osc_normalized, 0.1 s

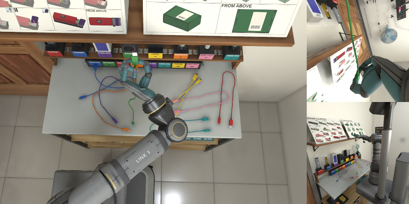R 456 -158 583, 90 -1 43, 1 100 0, 6, tips 14 26 91, 16 51 92, 5 38 53. Base. Camera 166 -216 1145, 29 1 -96, 3 -100 0

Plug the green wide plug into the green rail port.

[0.065, 0.014, -0.100, -0.001, 0.013, 0.002, 1.00, 0.000, 0.000, 0.000, 0.000, 0.000, 0.000, 0.000, 0.000, 0.000, 0.000, 0.000, 0.000]
